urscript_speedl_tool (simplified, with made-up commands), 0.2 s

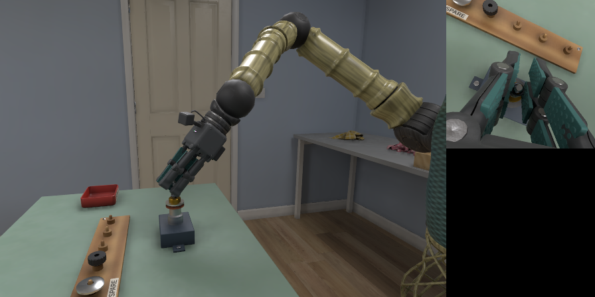R -111 189 587, -60 76 -25, -40 -1 92, 15. Camera 313, 0 19 98, 100 0 0

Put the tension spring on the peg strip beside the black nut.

speedl(in_tool([0.062, 0.003, -0.070, 0.00, 0.00, 0.00]), a=5)
rq_move(234)
